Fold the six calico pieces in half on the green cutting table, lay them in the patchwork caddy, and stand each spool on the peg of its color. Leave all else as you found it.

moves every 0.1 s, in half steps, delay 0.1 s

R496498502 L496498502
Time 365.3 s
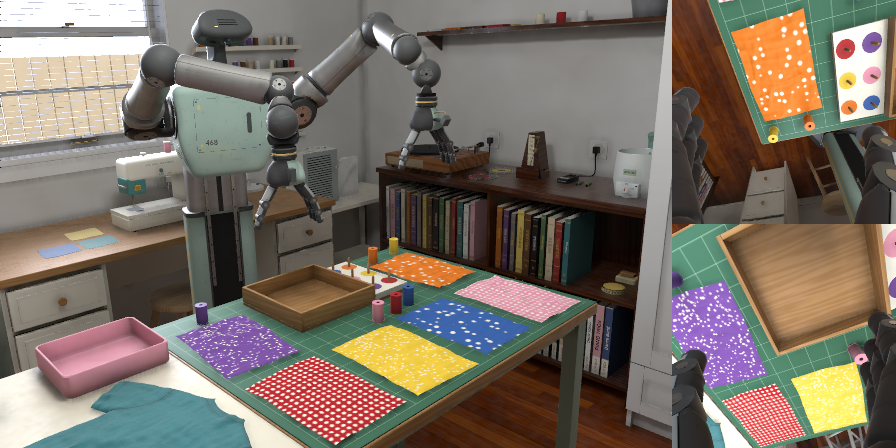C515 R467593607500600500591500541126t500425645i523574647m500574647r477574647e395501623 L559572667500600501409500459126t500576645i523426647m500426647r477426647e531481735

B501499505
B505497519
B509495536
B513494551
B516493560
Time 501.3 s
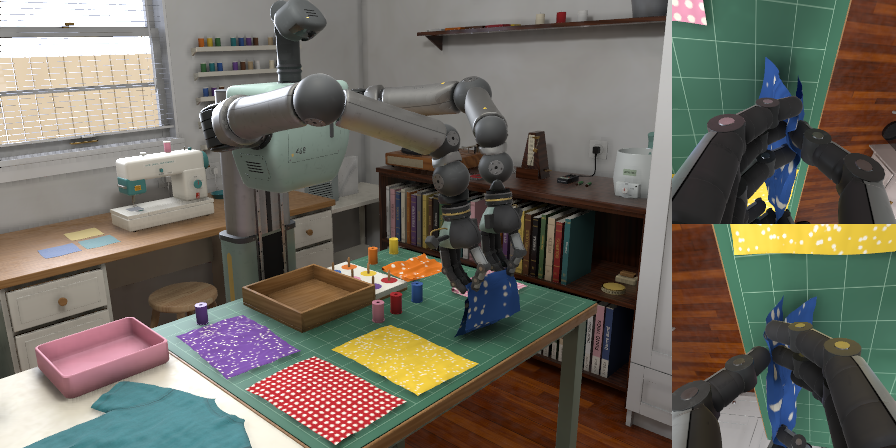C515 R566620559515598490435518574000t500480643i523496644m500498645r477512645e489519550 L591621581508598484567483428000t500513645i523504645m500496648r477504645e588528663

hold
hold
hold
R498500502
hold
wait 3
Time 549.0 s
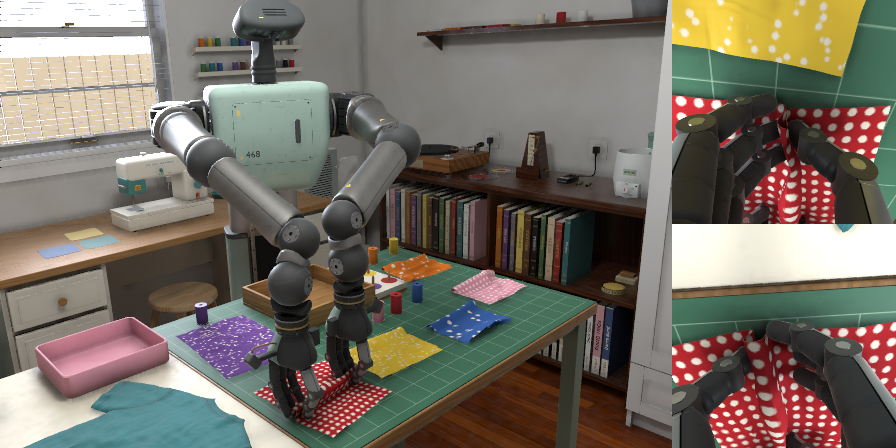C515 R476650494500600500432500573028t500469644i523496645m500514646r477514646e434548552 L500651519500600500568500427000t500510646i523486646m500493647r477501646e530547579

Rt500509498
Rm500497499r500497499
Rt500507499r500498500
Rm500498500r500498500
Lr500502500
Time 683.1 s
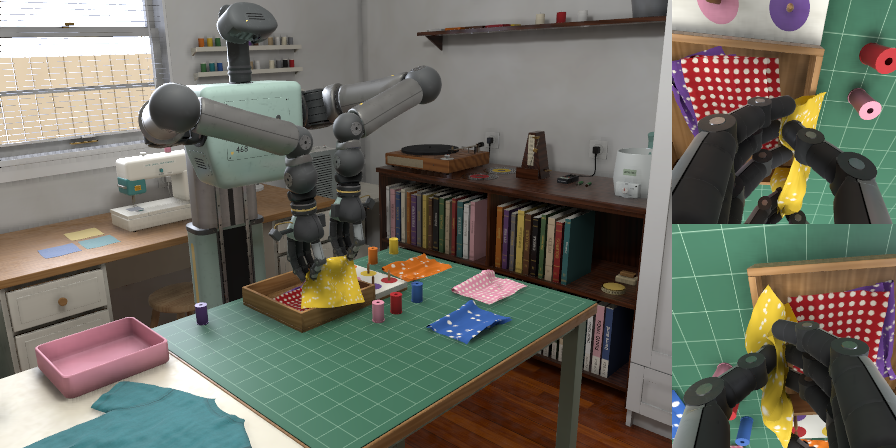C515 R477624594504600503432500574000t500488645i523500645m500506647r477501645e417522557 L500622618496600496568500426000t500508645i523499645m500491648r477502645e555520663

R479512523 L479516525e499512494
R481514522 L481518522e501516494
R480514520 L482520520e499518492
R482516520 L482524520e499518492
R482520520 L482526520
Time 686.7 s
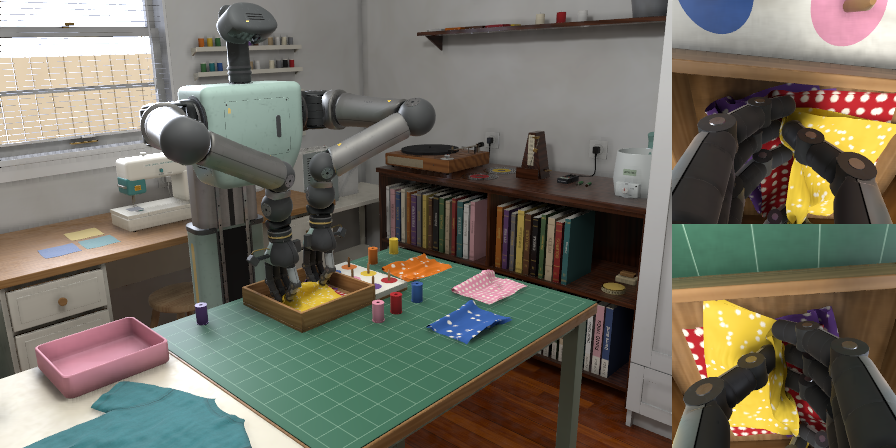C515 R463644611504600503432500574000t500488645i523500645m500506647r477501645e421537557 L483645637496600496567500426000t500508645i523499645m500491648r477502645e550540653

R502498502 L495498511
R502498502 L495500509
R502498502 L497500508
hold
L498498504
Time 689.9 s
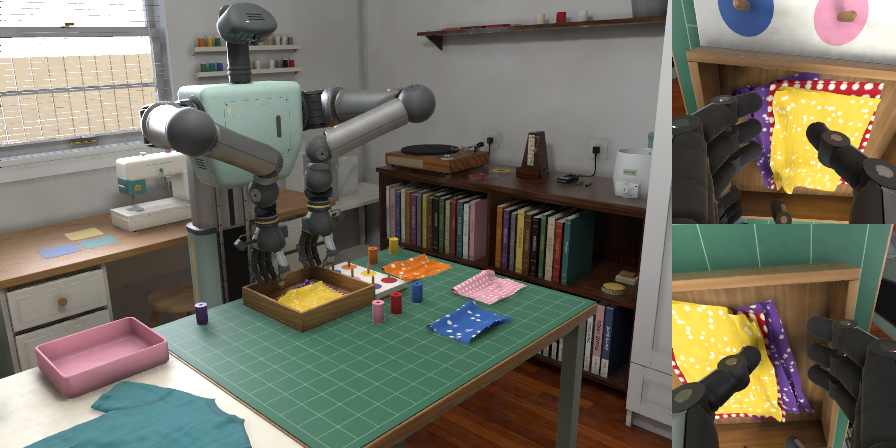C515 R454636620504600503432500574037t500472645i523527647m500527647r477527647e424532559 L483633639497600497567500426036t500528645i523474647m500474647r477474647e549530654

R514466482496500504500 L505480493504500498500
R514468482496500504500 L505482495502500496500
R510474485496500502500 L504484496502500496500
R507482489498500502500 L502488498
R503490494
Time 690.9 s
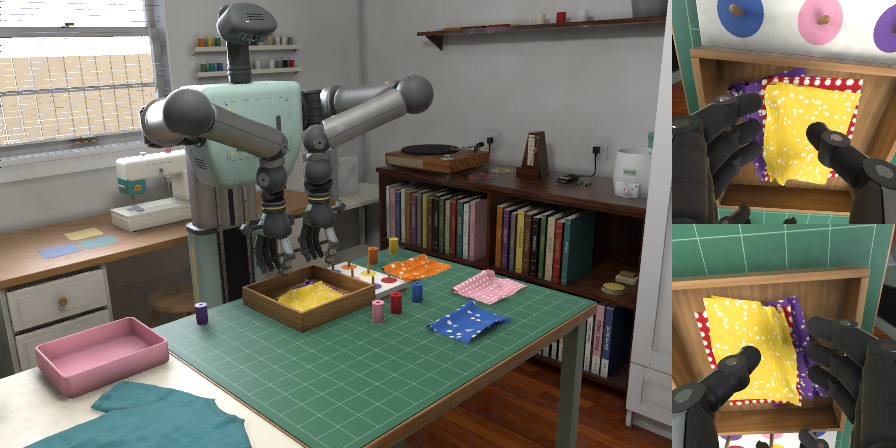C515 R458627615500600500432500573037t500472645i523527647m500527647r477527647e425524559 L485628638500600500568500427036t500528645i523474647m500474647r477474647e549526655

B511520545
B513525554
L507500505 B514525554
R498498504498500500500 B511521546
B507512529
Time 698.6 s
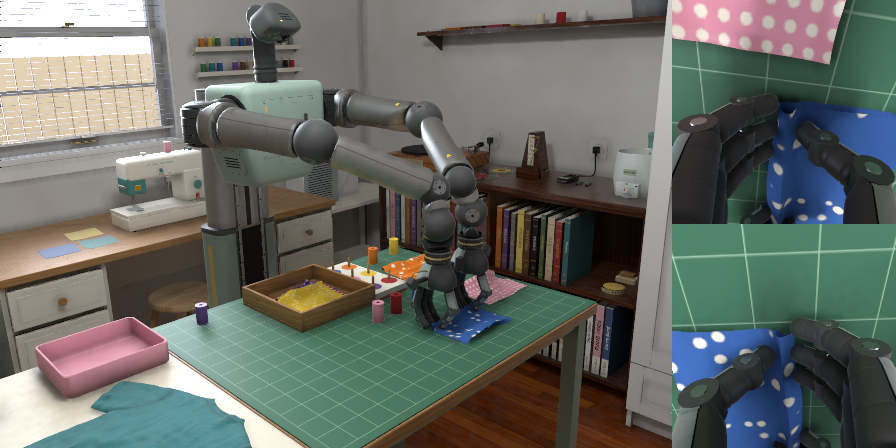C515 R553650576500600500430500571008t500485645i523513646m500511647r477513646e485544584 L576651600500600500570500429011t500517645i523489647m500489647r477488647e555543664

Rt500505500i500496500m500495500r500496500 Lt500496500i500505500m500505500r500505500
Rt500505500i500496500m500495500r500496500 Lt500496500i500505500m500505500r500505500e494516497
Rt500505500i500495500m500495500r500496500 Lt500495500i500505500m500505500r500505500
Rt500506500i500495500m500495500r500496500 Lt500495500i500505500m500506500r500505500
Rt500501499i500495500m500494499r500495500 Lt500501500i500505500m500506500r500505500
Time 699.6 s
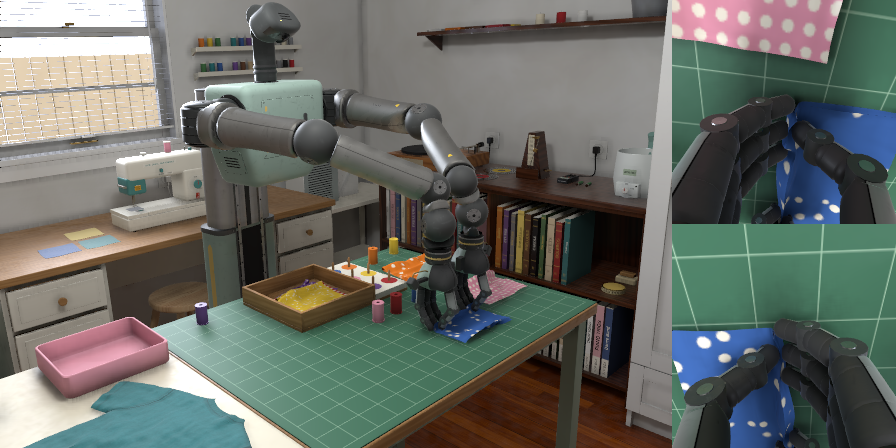C515 R553650575500600500430500571000t500487646i523502646m500505648r477503646e485544585 L576651600500600500570500429000t500514645i523499645m500496647r477498646e555545664

Rt500514494i500496498m500491496r500496498
R494502503m500491496
Ri500498499 Li500501500
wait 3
Rt500512495
R496500500 L498500504m500508497
R496498500t500511495r500498499 L498498502t500490496
R496496500502500498500m500491496 L498494502498500500500i500499500m500507497r500502499
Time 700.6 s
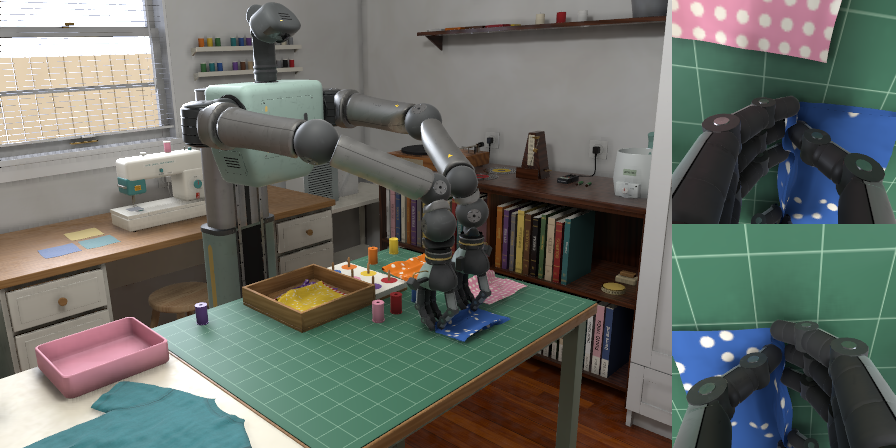C515 R553650575500600500430500571000t500489645i523499644m500507648r477502645e485544585 L576651600500600500570500429000t500512645i523502644m500495648r477499645e555545664

R496492500 L498492502
R498488500t500510496i500500501m500491497 L498490502498500502500
R498486502 L498488502
R498486500502500498500 L500486502t500492497
R500486498i500500499 L500486500
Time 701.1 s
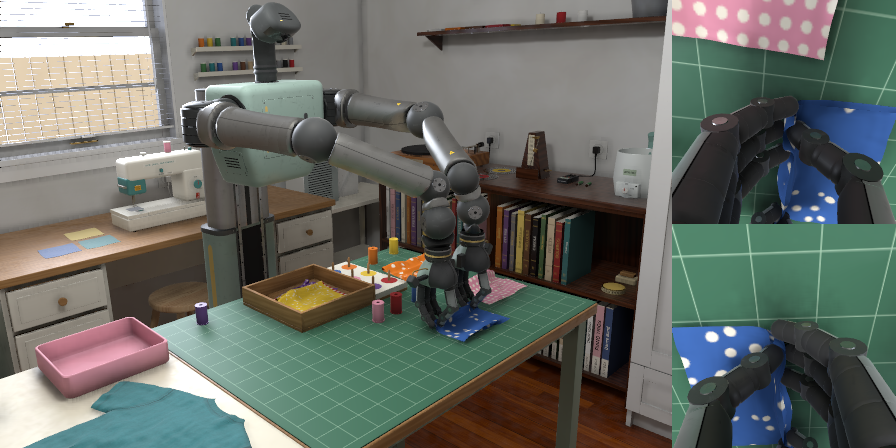C515 R553647575502600501430500571000t500491645i523500645m500508648r477502645e484543582 L576649600499600499570500429000t500511645i523501644m500494648r477499645e557543666

R502486498 L502484498498500500500
R502484498500502500500 L504484496
R502484496 L505484495498502502500
R504484496502500500500 L504484496
R504486496 L504484496
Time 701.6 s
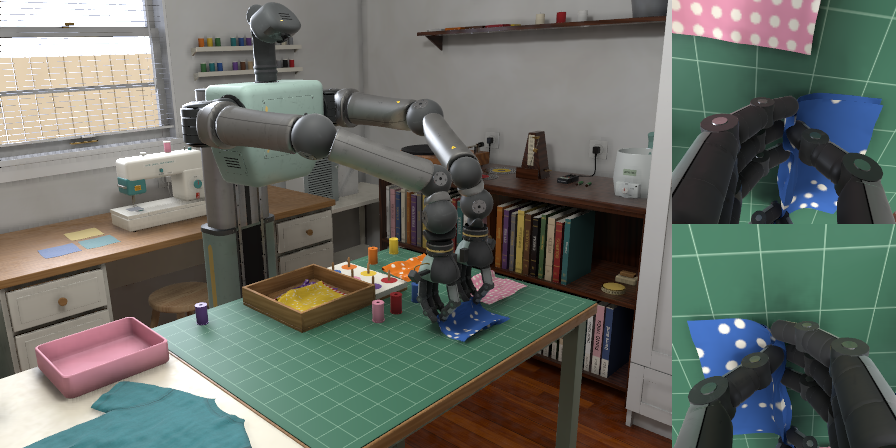C515 R555644574502600502430500572000t500491645i523500644m500508649r477502645e484541583 L577645598497600498569500428000t500511645i523501644m500494648r477499645e556541665

R502488496 L502488498
R500490498500502498500r500499500 L500492500
hold
L498496502
hold
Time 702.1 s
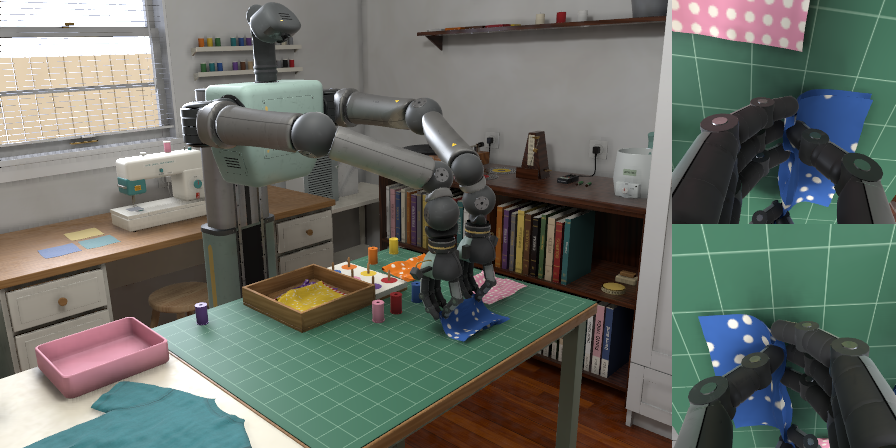C515 R555642573503600503431500572000t500491645i523500644m500508649r477501645e484540583 L578643597497600498569500428000t500511645i523501644m500494648r477500645e555541664

hold
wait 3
R494498503
hold
hold
hold
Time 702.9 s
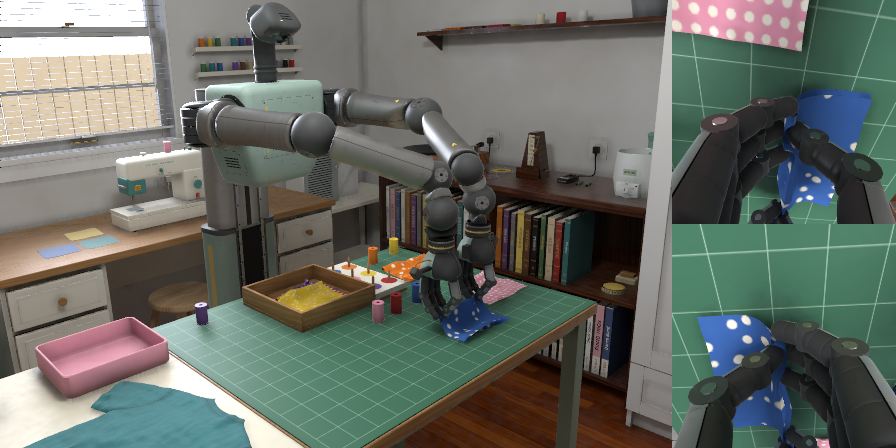C515 R555642573503600503431500572000t500491645i523500644m500508649r477501645e484540582 L578643597497600498569500428000t500511645i523501644m500494648r477500645e555541664

R500494500 L500494500
R502488498 L502490498
R503482494 L505482495
R505478491 L507476493498502500500
R507472491502500500500 L507470491
R507466491 L507468491
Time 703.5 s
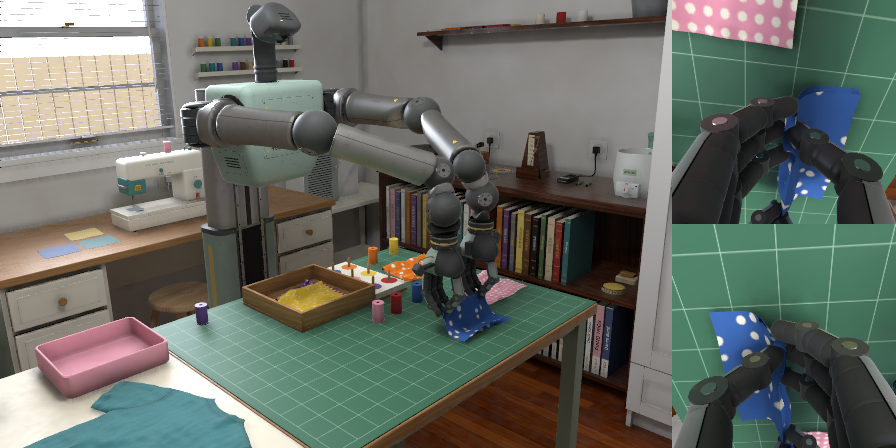C515 R557638572503600503431500572000t500491645i523500644m500508649r477501645e485538584 L580639595497600497569500428000t500511645i523501644m500494648r477500645e554539663

R505462493500502498500 L507464493500500502500
R504462496 L505462495
R500460496 L502460496
R500460498502500500500 L500460500498502500500
R498458500 L498458502
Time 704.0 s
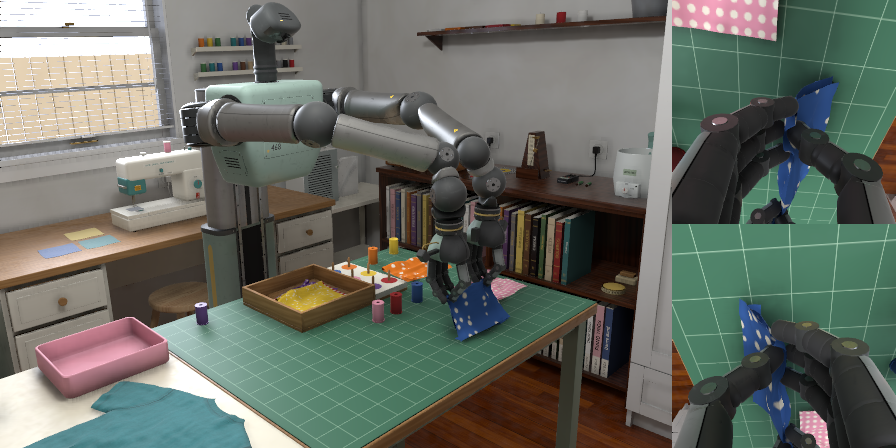C515 R559627569504600503431500573000t500491645i523500644m500508649r477501645e485533585 L582629592496600496568500427000t500511645i523501644m500494648r477500645e552534661

R496458502500502500500 L498456504
R494454503 L495454507
R491452505 L493452507
R491450507500502500500 L491452507500502500500
R489450507e496468502 L491450509
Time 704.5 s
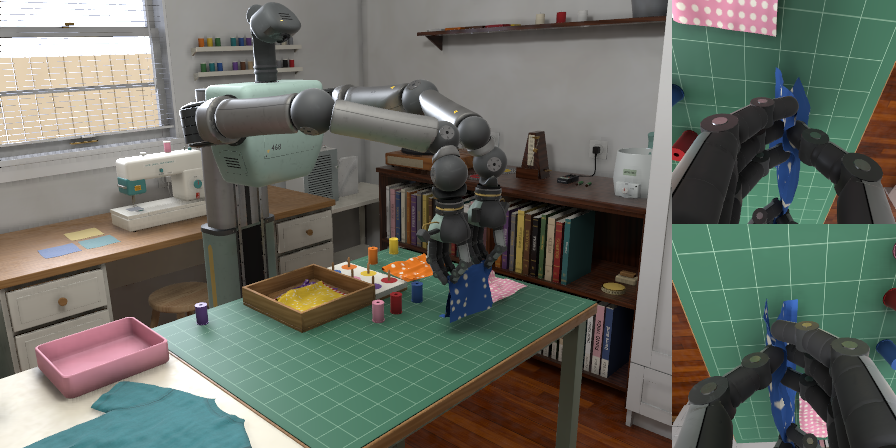C515 R558615570504600503432500574000t500491645i523500644m500508649r477501645e483525583 L582616593496600496568500426000t500511645i523501644m500494648r477500645e553526663

R489454509 L491454511
R489458509 L491458511502502500500
R491468509 L491468509
R491478507 L493478507
R493490505 L495488505
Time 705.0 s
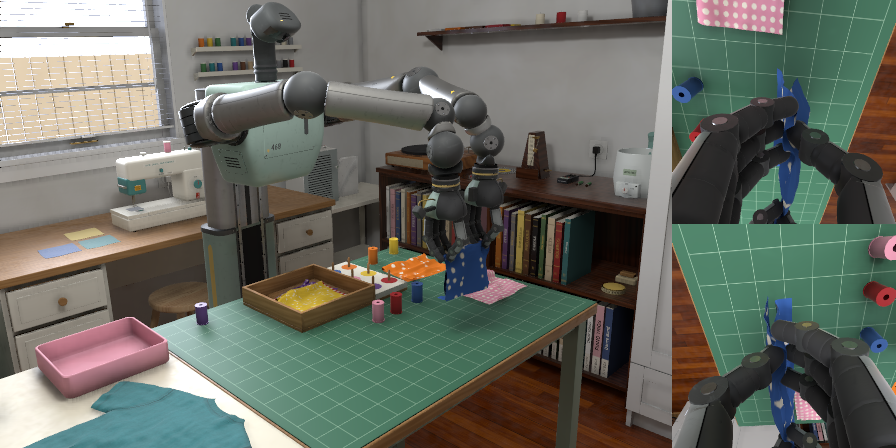C515 R557606572504600503433500574000t500491645i523500644m500508649r477501645e481518582 L580607595496600497567500426000t500511645i523501644m500494648r477500645e554520665

hold
hold
R498498502
hold
hold
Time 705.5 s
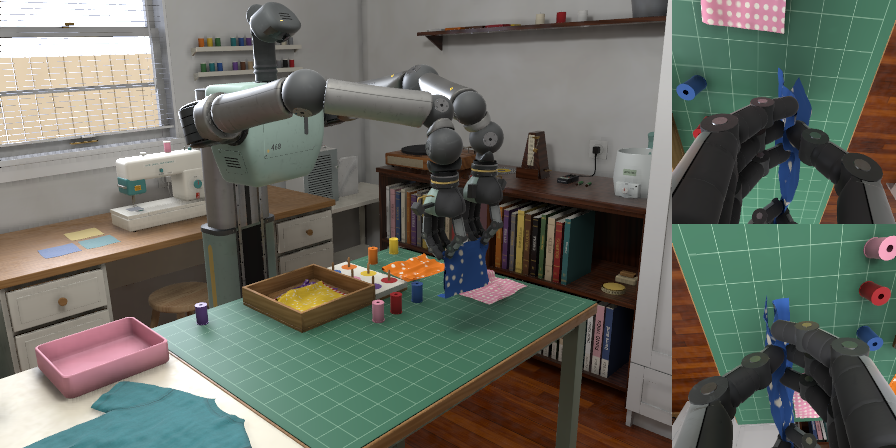C515 R557605572504600503433500574000t500491645i523500644m500508649r477501645e481518582 L580606594496600497567500426000t500511645i523501644m500494648r477500645e554519665

hold
L496498504
hold
hold
hold
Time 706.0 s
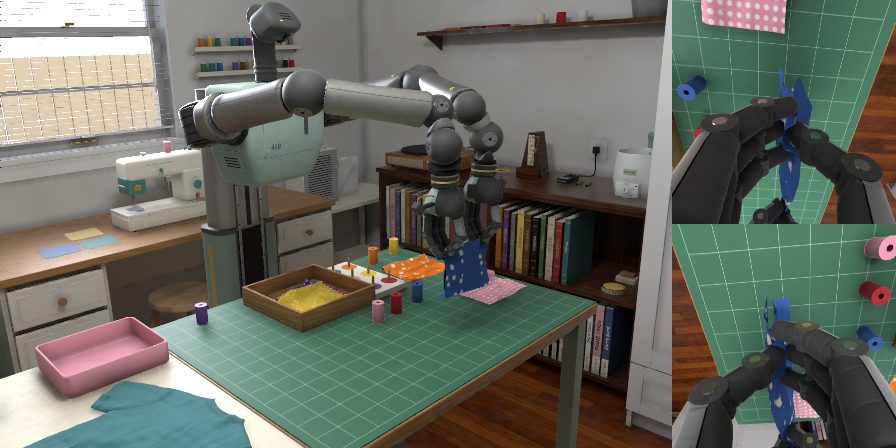C515 R557605572504600503433500574000t500491645i523500644m500508649r477501645e481518582 L580606595496600497567500426000t500511645i523501644m500494648r477500645e554519666

hold
B497499495
B489497481
B478495464
B471494452
R484492502500502498500 B470493451
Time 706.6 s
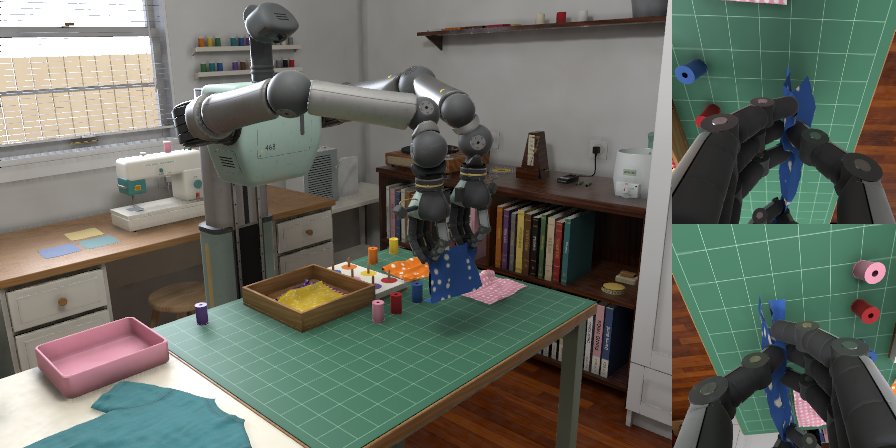C515 R539606565504600503440500580000t500491645i523500644m500508649r477501645e463517582 L564607586496600497560500420000t500511645i523501644m500494648r477500645e545519659

B476494460
B487497479
L512510503
hold
hold
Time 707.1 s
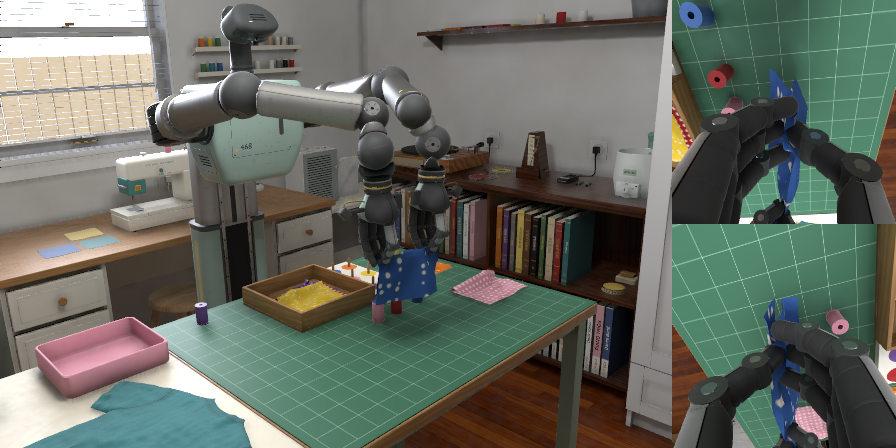C515 R523606562504600503447500585000t500491645i523500644m500508649r477501645e450518585 L550607580496600498554500416000t500511645i523501644m500494648r477500645e535520654

L492494503498500500500
hold
L491492507
hold
hold
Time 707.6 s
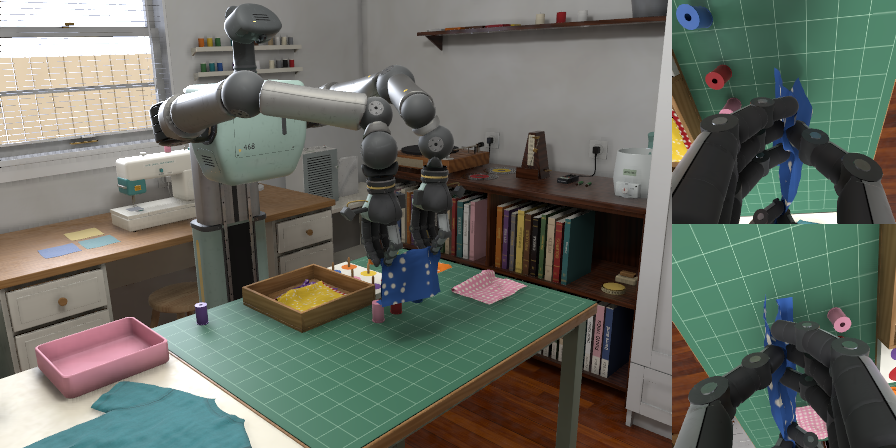C515 R522605562505600503447500585000t500491645i523500644m500508649r477501645e449518584 L549606580496600497554500416000t500511645i523501644m500494648r477500645e536519655

hold
hold
L496496504
hold
hold
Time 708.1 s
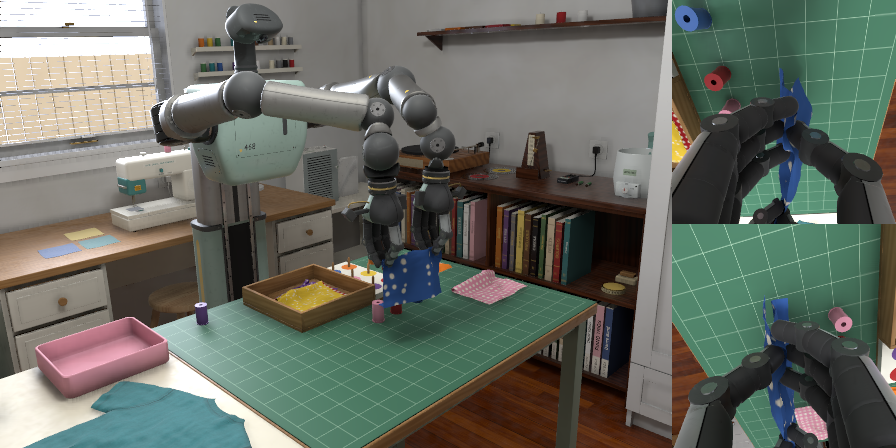C515 R522605562505600503447500585000t500491645i523500644m500508649r477501645e449518584 L549606580496600497554500416000t500511645i523501644m500494648r477500645e536519655

hold
hold
hold
hold
hold
hold
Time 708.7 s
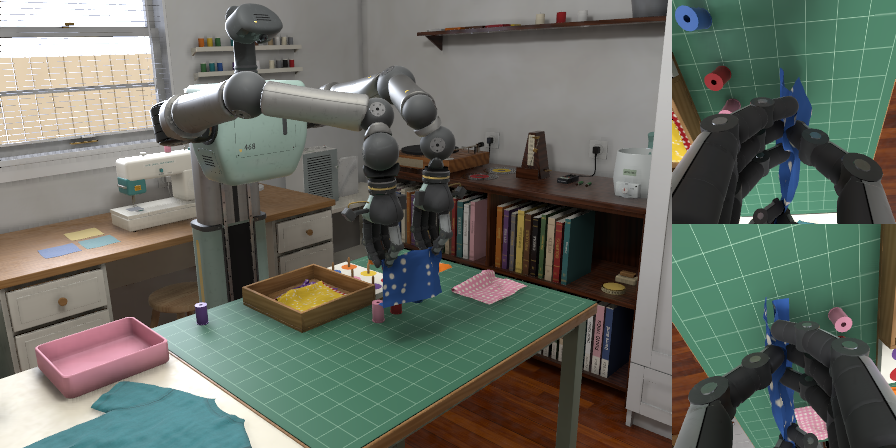C515 R522605562504600503447500585000t500491645i523500644m500508649r477501645e449518584 L550606580496600497554500416000t500511645i523501644m500494648r477500645e536519655

hold
hold
R487498506500498500500 L487500508500498500500
R473498509500496500500 L473498513500496500500
R459498513500492500500 L460498519500494500500
R450500518500490500500 L450498524500492500500e514484516
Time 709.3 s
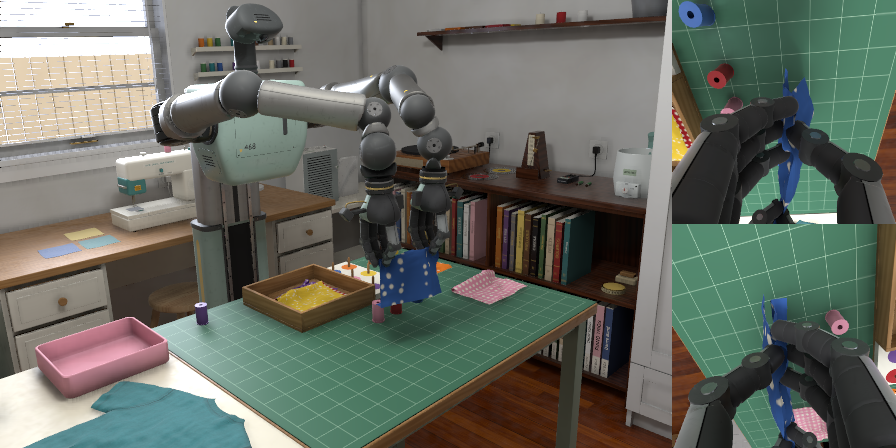C515 R519605563504600503445500583000t500491645i523500644m500508649r477501645e444516580 L546606582496600497555500417000t500511645i523501644m500494648r477500645e539518658

R444500523500490500500 L443498529500490500500
R441500525500490500500 L439498531500490500500
R445502525500490500500 L443502531500492500500
R451504526502492500500 L449502530500492502500
R455506526502494500500 L453504530500492502500
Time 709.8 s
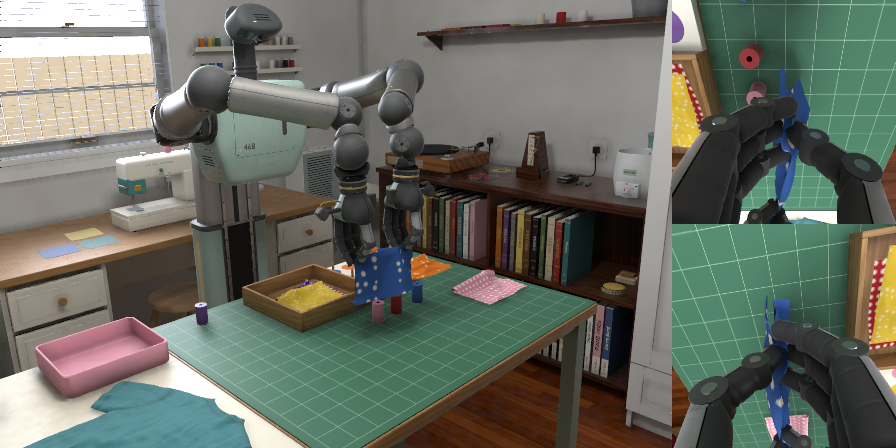C515 R504606569505600503437500577000t500491645i523500644m500508649r477501645e429514571 L530607590496600496563500422000t500511645i523501644m500494648r477500645e544516664

R457506525500494502500 L455504529500494500500
R459508527500494502500 L457506529500496500500e503492506
R465510526500496500500 L461508529500496500500e498484504
R469512526500498500500 L463510529500496502500e500492504
R474514521 L469512526
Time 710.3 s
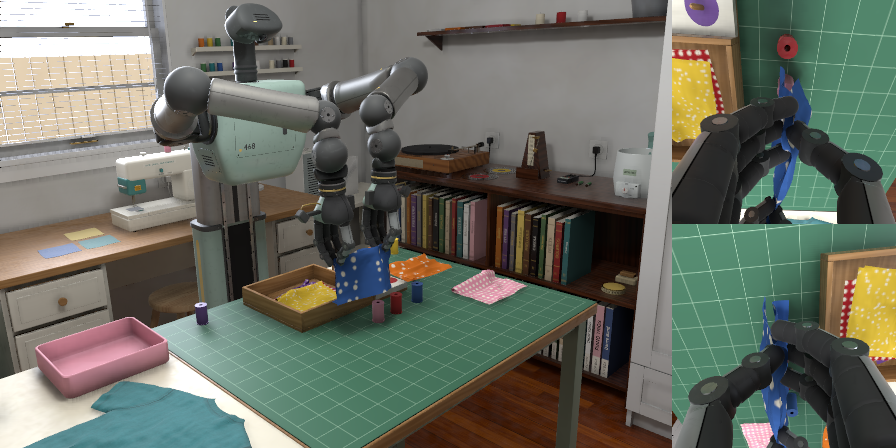C515 R494609575504600503434500575000t500491645i523500644m500508649r477501645e420514568 L520609596496600496566499425000t500511645i523501644m500494648r477500645e546514666

R482518518 L477514523
R488522516 L482516520
R488524516 L486522518
R488526516 L486526516
R488522516 L486524516
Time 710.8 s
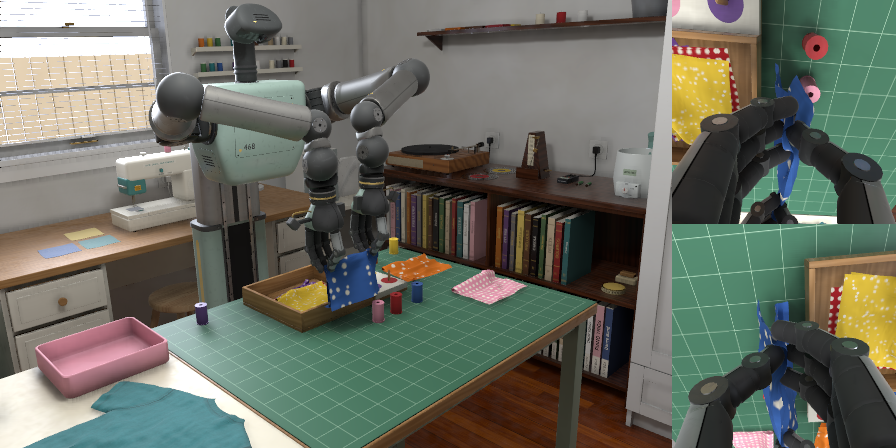C515 R490614579504600503433500575000t500491645i523500644m500508649r477501645e418518566 L515614601496600496566500425000t500511645i523501644m500494648r477500645e548517667

R484518518 L486522516
R482512520 L486518518500498500500
R481510522 L482516522
R481508524 L481510524
R479506525e494500499 L479508525
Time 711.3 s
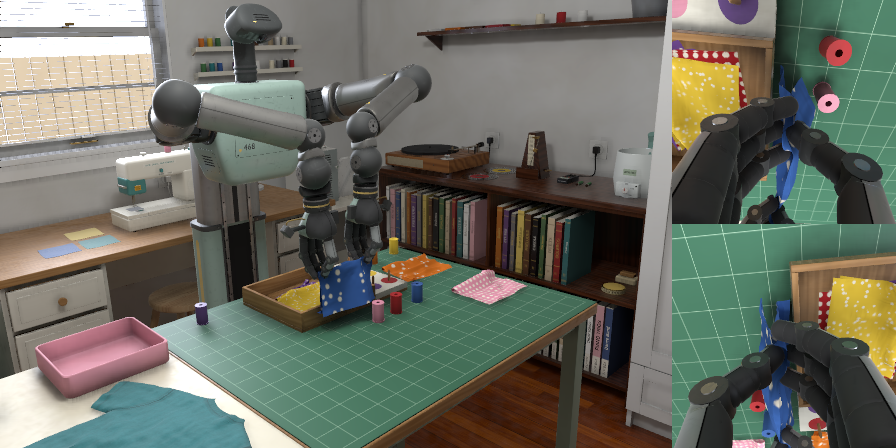C515 R486619584504600503434500575000t500491645i523500644m500508649r477501645e416520565 L511620606496600496567500426000t500511645i523501644m500494648r477500645e549520667

R477504527 L479506525
R479502525 L479504525
R488502516 L486502516
R495500507 L495500507
hold
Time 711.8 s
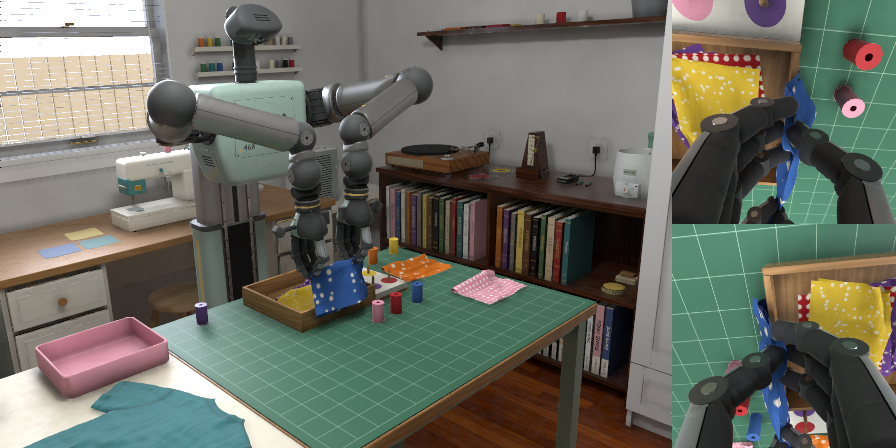C515 R481620589504600503434500575000t500491645i523500644m500508649r477501645e414520565 L506621611496600496567500426000t500511645i523501644m500494648r477500645e550521668

hold
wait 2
L498498502
hold
hold
L500498500
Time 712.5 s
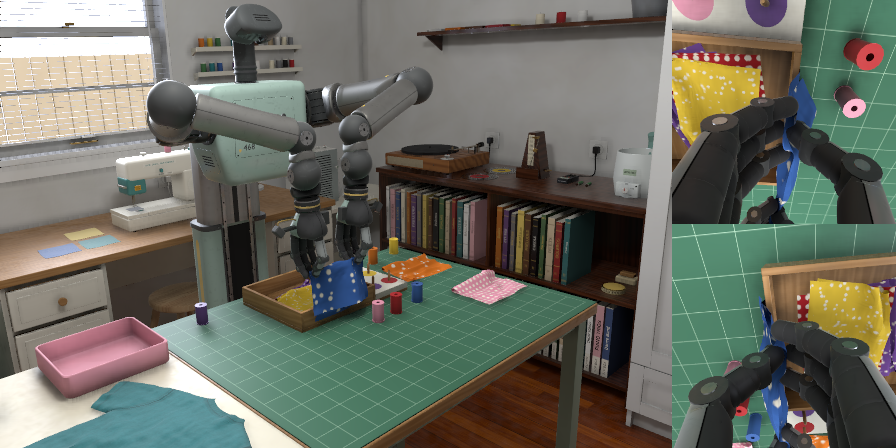C515 R481620589504600504434500575000t500491645i523500644m500508649r477501645e414520565 L506621611496600496567500426000t500511645i523501644m500494648r477500645e550521668

hold
R495500507 L493500509
R486504516 L484502518
R479506525 L479504525
R477508527 L475508529
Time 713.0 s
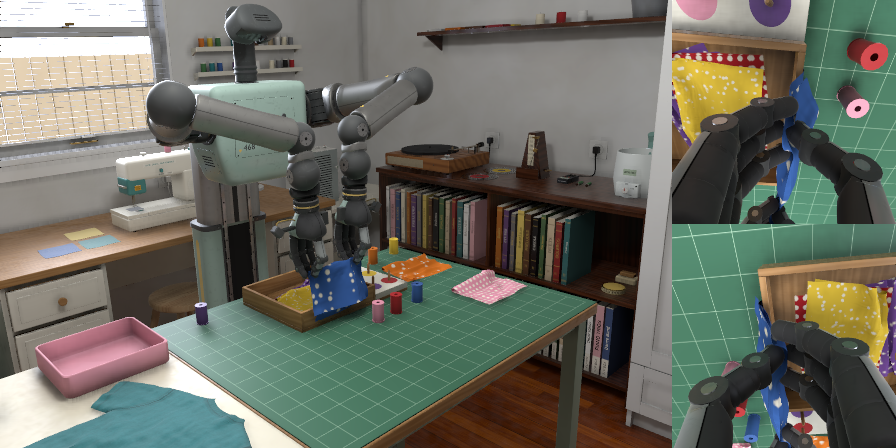C515 R479621591504600504434500575000t500491645i523500644m500508649r477501645e413521564 L504622613496600496567500426000t500511645i523501644m500494648r477500645e550521668

R477510527 L477510529e498504496
R477512527 L477512527e495502495
R479514525 L477514525
R481516522 L479516525
R481516522 L481516524
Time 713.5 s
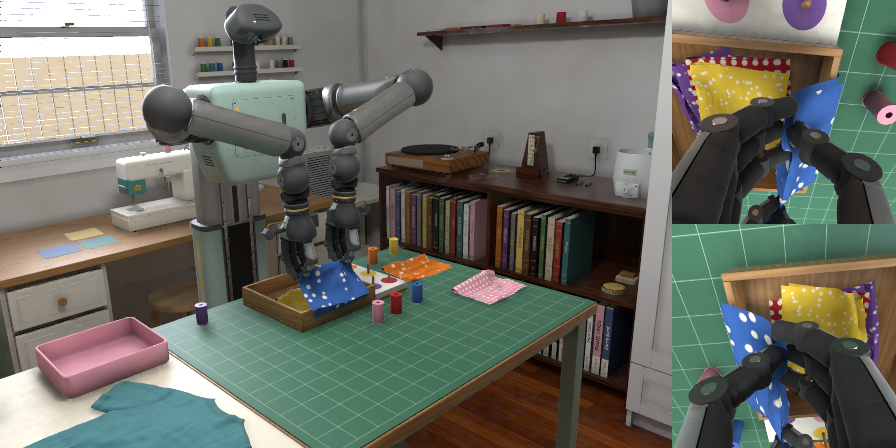C515 R473625598504600503434500575000t500491645i523500644m500508649r477501645e412523563 L497626620496600496567500426000t500511645i523501644m500494648r477500645e550523668

R481518522 L481518524
R482518522 L481518522
R482520522 L482520522
R484520520 L482520520
R484520518 L484522520
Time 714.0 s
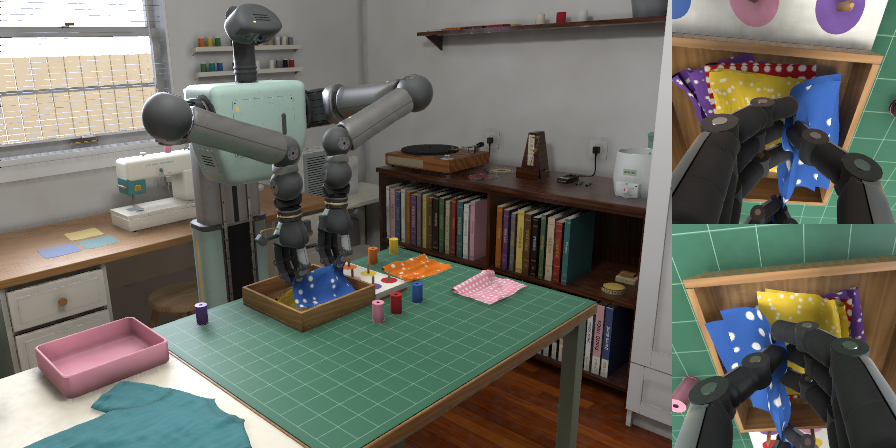C515 R468631603504600504434500575000t500491645i523500644m500508649r477501645e412527563 L493631625496600496567500426000t500511645i523501644m500494648r477500645e550527666

R486518518e504508500 L484522520
R486520518 L486520518
R486520516 L486520516
R488522516 L486522516
R488520516 L486522516
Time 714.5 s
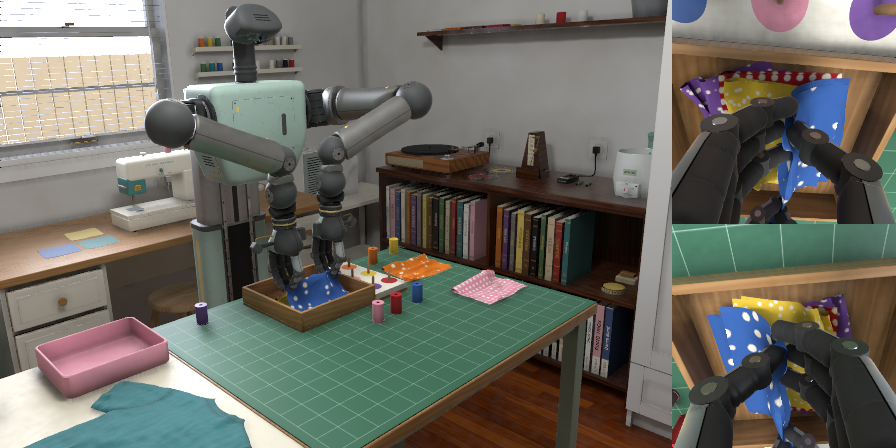C515 R465636607504600504434500575000t500491645i523500644m500508649r477501645e413531563 L489637629496600496567500426000t500511645i523501644m500494648r477500645e549532664

R488518516500498500500 L488520516
R488516516 L488516516
R488514516 L488514516
R488512516 L486512516
R488510516 L488510516
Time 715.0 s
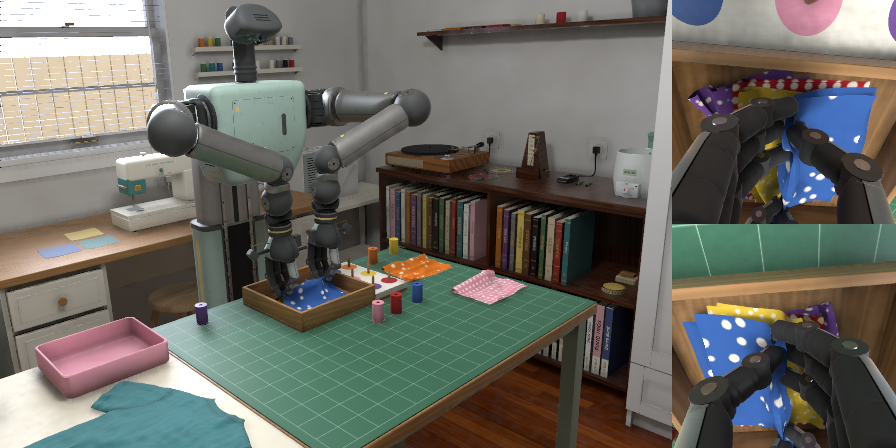C515 R462641611504600504433500574000t500491645i523500644m500508649r477501645e413535563 L485642633496600496567500426000t500511645i523501644m500494648r477500645e548536663

R489506511 L491508513
R493504509 L493506511
R497502506 L495502507
hold
hold
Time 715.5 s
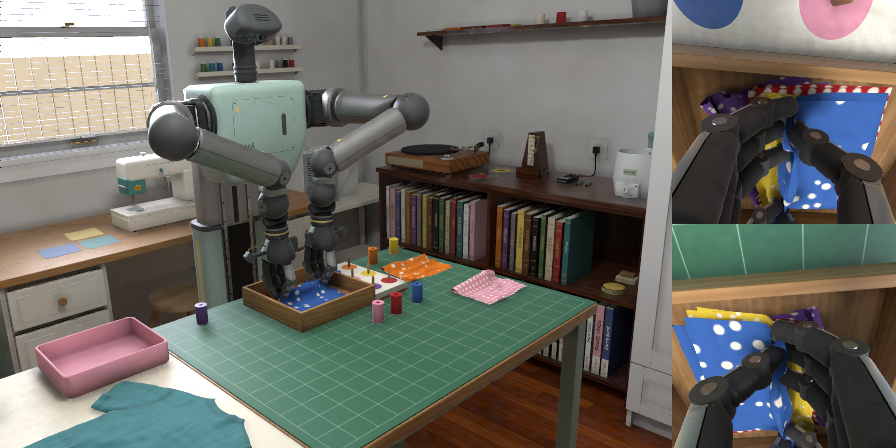C515 R460643613504600504433500574000t500491645i523500644m500508649r477501645e414536563 L484644635496600496567500426000t500511645i523501644m500494648r477500645e547537662

hold
hold
hold
hold
R500498500
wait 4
Rt500506497i500502501m500493496r500502500 Lt500494497i500498501m500506497r500498500
R498498504t500496499i500512502m500503498r500511501 L498500504t500503499i500488503m500495499r500489502
Rt500485500i500522502m500514498r500521501 Lt500513500i500482502m500484499r500482501
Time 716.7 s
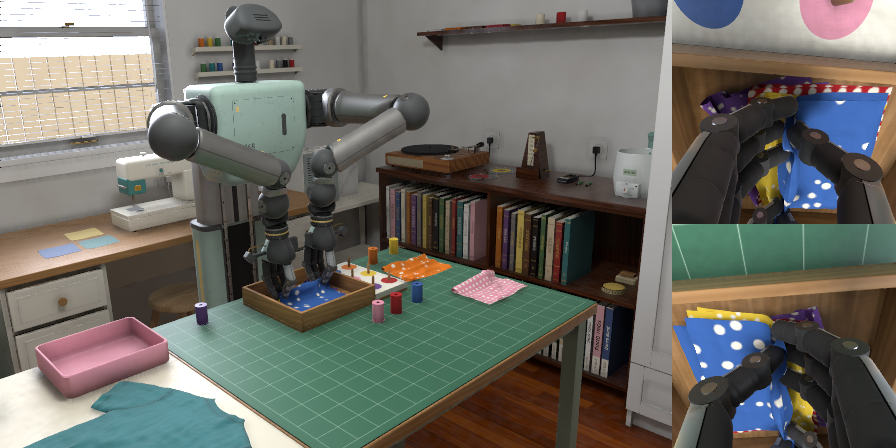C515 R460643612504600504433500574000t500491644i523502645m500508648r477504645e414536563 L484644635496600496567500426000t500511644i523498645m500494647r477497645e547537662

R496498504t500481501i500518501m500516499r500522501 L496498504t500517501i500477501m500481499r500482501
Rt500484501i500517501m500515500r500516501 Li500482501m500484500r500483501
Li500488500
R498498504t500496500 L498498504t500504500r500493500
hold
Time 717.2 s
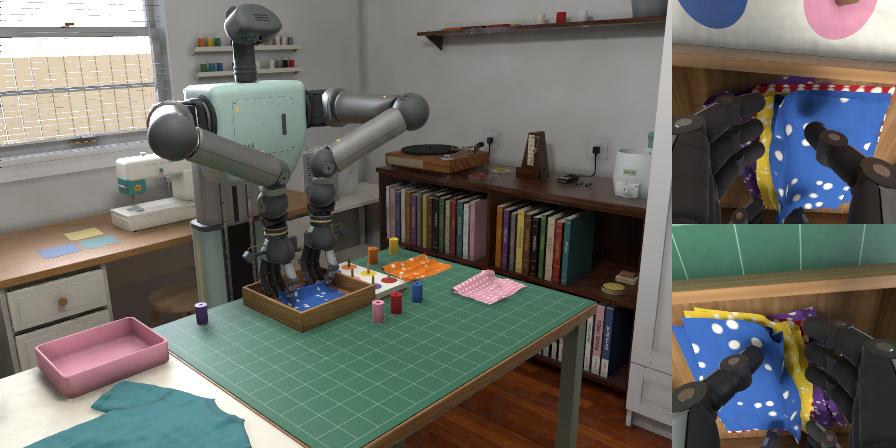C515 R460642613504600504433500574035t500473645i523525647m500525647r477525647e414536563 L483643636496600496567500426035t500527645i523475646m500474647r477475647e547537662

R496498504 L498498504
R496498504
L496498504
R498496504 L496496504
R498492504 L498492502
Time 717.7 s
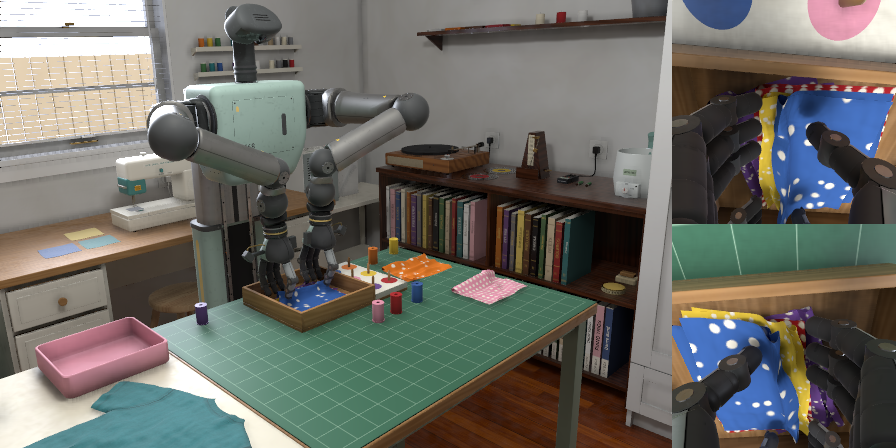C515 R459642613504600504433500574035t500473645i523526647m500526647r477526647e414536563 L483643636496600496567500426036t500528645i523474646m500474647r477474647e547537662

R500486502 L500484502502500498500
R500478500498500500500 L500478502
R500472498 L500474500e496476498
R502470498498500502500 L502470500502500498500
R504468498e507470505 L506466497
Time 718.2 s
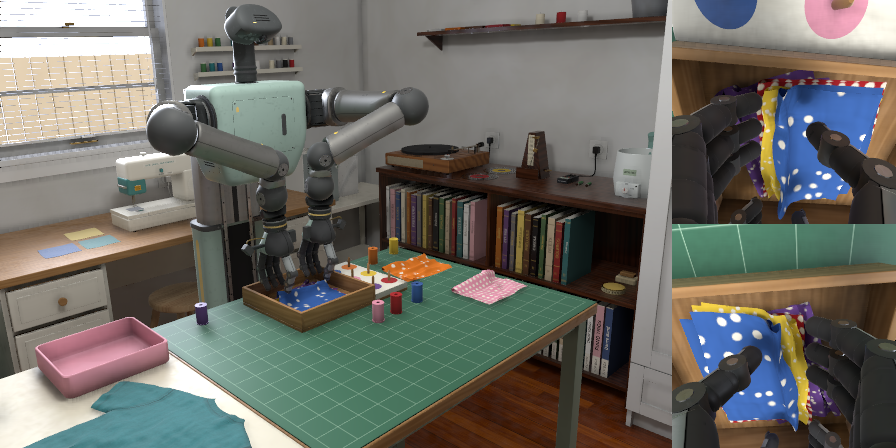C515 R459637613503600503433500574035t500473645i523526647m500526647r477526647e413532563 L483638636497600497567500426036t500528645i523474646m500474647r477474647e546532661

R507466493496500502500 L507466495502500498500
R507466491496500504500 L509466495504500498500
R507470493496500504500 L509472495504500498500
R505478493 L507478495502500496500
R502488498 L504488498
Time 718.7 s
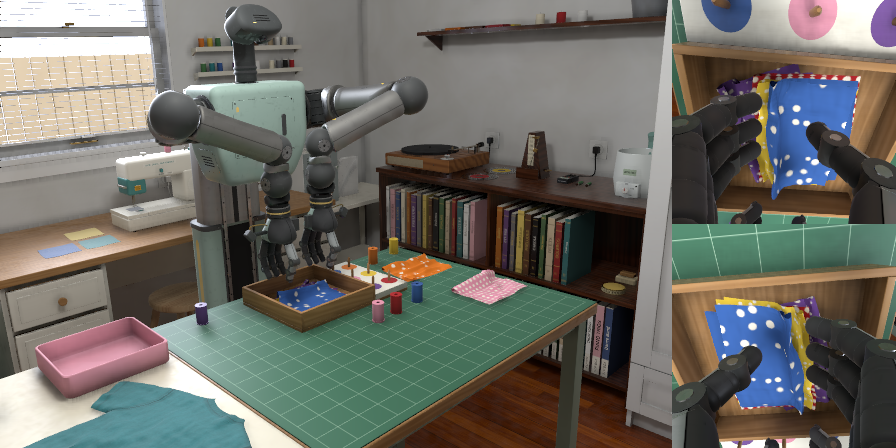C515 R461629611500600500433500574035t500473645i523526647m500526647r477526647e415525564 L486630634500600500567500426036t500528645i523474646m500474647r477474647e546526662

hold
hold
hold
B501500504
B504501515
B508503531
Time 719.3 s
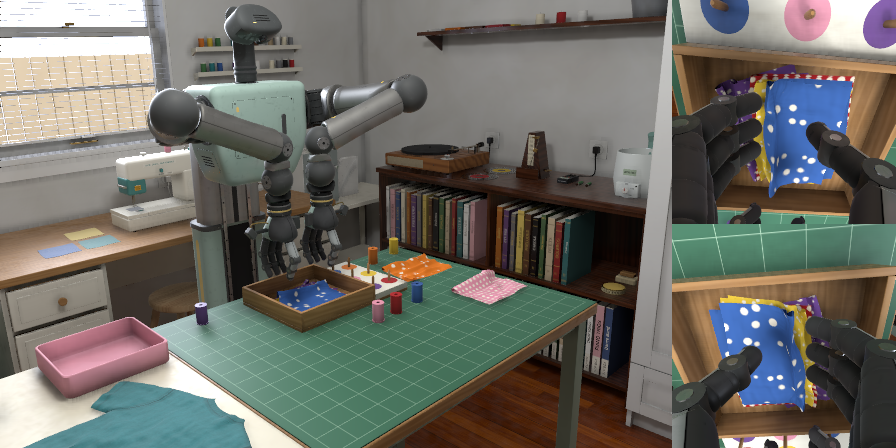C515 R463628611501600500432500573035t500473645i523526647m500526647r477526647e418524563 L487629635500600500568499427036t500528645i523474646m500474647r477474647e547525664

L502500502 B512504546
L504500504500500502500 B515506558
B517507567
B517507569
B516507569
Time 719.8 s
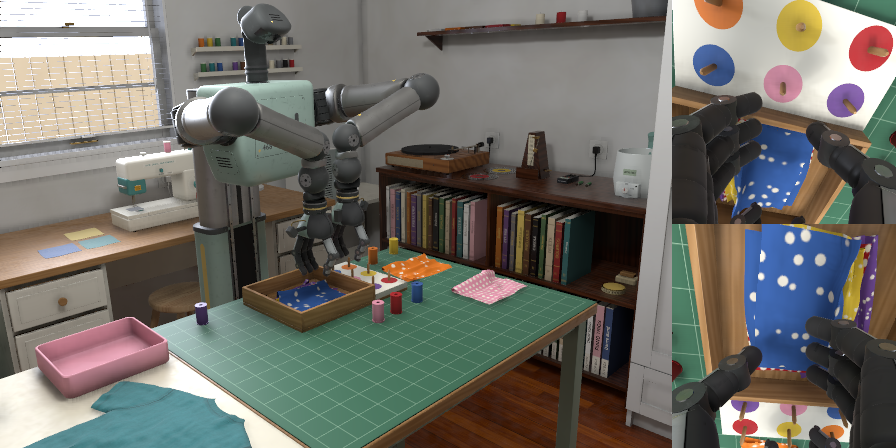C515 R492629618500600500416500554035t500473645i523526647m500526647r477526647e454524561 L510630647500600500584500445036t500528645i523474646m500474647r477474647e559526687

B516506565
R498498502 B513505554
B510504542
B506503526
hold
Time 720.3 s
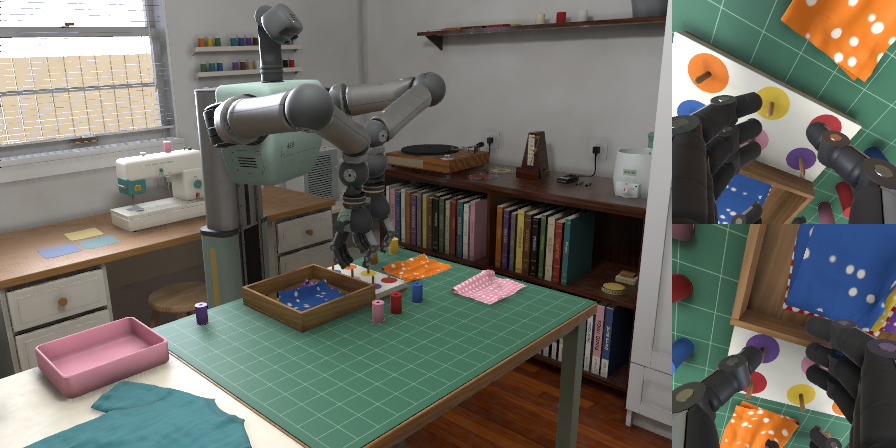C515 R509629626500600500409500541035t500473645i523526647m500526647r477526647e485524565 L522630658499600500591500459036t500528645i523474646m500474647r477474647e565526708

hold
L496498498
hold
hold
hold
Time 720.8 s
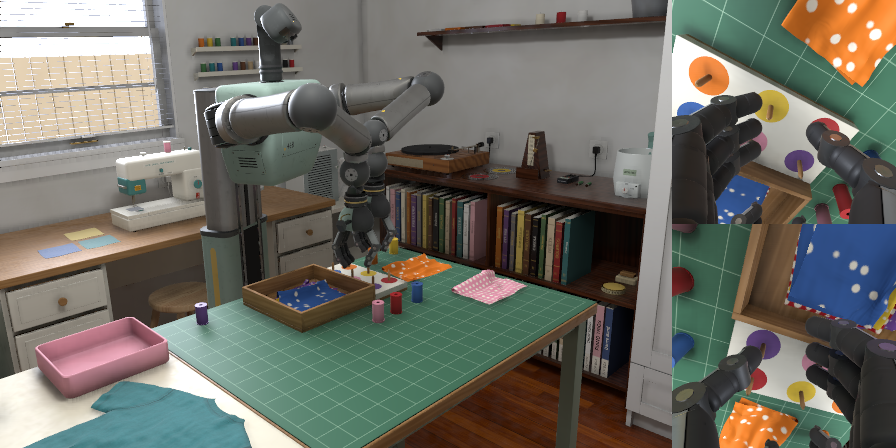C515 R509629626500600500409500540035t500473645i523526647m500526647r477526647e485524565 L522629658500600500591500459036t500528645i523474646m500474647r477474647e565526708

hold
hold
R500498502t500501500i500499500m500499500r500499500 L500498502t500499500m500501500
R510498503500502500500 L512498503500502500500t500497500i500503500m500503500r500503500
R525498505500506500500t500505498i500497499m500497499r500497499 L530498502500504500500t500496499i500501500m500502500r500502500
